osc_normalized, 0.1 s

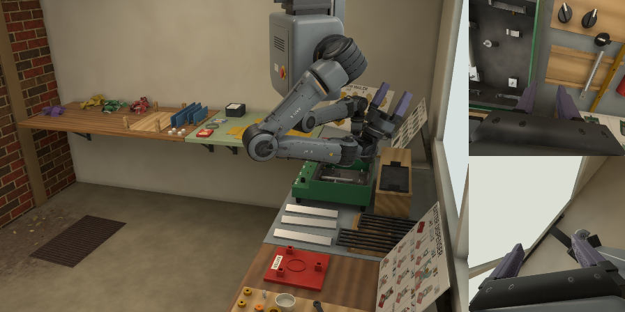R 233 -201 583, 45 2 89, -19 98 7, 94. L 399 422 155, -1 0 -100, 49 87 -1, 40. Base. Camera -461 -1443 932, 13 92 -38, 99 -16 -5

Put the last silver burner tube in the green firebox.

[0.000, 0.000, 0.000, 0.000, 0.000, 0.000, -1.00, 0.079, 0.113, -0.004, 0.000, 0.000, 0.000, 0.15, 0.000, 0.000, 0.000]
